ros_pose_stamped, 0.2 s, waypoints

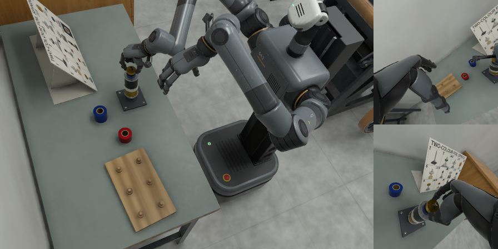R 595 -252 990, 1 2 -100, 66 -75 -1, 17, tips 17 24 123, 26 70 125, 6 45 63, -14 42 56. L 534 13 1235, 0 0 -100, -100 0 0, 96, tips 17 13 122, 29 -106 123, 6 -107 125, -18 -107 121. Base. Camera 880 561 2058, -31 -40 -86, -90 41 14
right_pose: {position: {x: 0.5947, y: -0.2522, z: 0.9897}, orientation: {x: -0.935, y: -0.355, z: -0.009, w: 0.009}}
right_gripper: {position: 0.0175}
right_thumb: {thumb_x: 0.0171, thumb_y: 0.0237, thumb_z: 0.1234}
right_index: {index_x: 0.0257, index_y: 0.0704, index_z: 0.1249}
right_middle: {middle_x: 0.0056, middle_y: 0.0449, middle_z: 0.0629}
right_ring: {ring_x: -0.0135, ring_y: 0.0424, ring_z: 0.0565}
left_pose: {position: {x: 0.5340, y: 0.0130, z: 1.2348}, orientation: {x: -0.707, y: 0.707, z: 0.000, w: 0.000}}
left_gripper: {position: 0.0960}
left_thumb: {thumb_x: 0.0169, thumb_y: 0.0126, thumb_z: 0.1220}
left_index: {index_x: 0.0291, index_y: -0.1060, index_z: 0.1235}
left_middle: {middle_x: 0.0056, middle_y: -0.1069, middle_z: 0.1246}
left_ring: {ring_x: -0.0180, ring_y: -0.1070, ring_z: 0.1210}
base: {forward: 0.0000, left: 0.0000, turn_left: 0.000}

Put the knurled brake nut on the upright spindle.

right_pose: {position: {x: 0.5934, y: -0.2497, z: 0.9885}, orientation: {x: -0.994, y: -0.109, z: -0.005, w: 0.007}}
right_gripper: {position: 0.0227}
right_thumb: {thumb_x: 0.0164, thumb_y: 0.0207, thumb_z: 0.1236}
right_index: {index_x: 0.0259, index_y: 0.0749, index_z: 0.1252}
right_middle: {middle_x: 0.0056, middle_y: 0.0449, middle_z: 0.0628}
right_ring: {ring_x: -0.0134, ring_y: 0.0424, ring_z: 0.0564}
left_pose: {position: {x: 0.5341, y: 0.0134, z: 1.2349}, orientation: {x: -0.707, y: 0.707, z: 0.000, w: 0.000}}
